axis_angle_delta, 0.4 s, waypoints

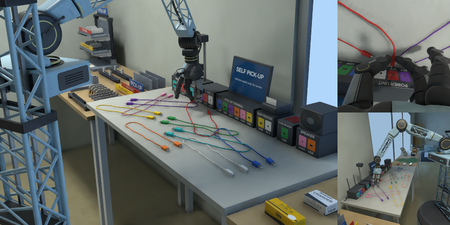R 817 -141 57, 6 -2 -100, 35 94 0, 7, tips 0 -17 175, 30 95 176, 0 13 177, -30 95 176. Base. Camera -932 -1194 705, 78 53 -33, 55 -83 -4

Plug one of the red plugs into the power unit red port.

position: 2.4 -0.4 0.1; rotation: 0.00 -0.01 -1.00 0.5; gripper: 0.0; thumb: 0.0 1.5 -0.7; index: 0.0 0.0 0.0; middle: 0.0 -2.3 -1.1; ring: 0.0 0.0 0.0
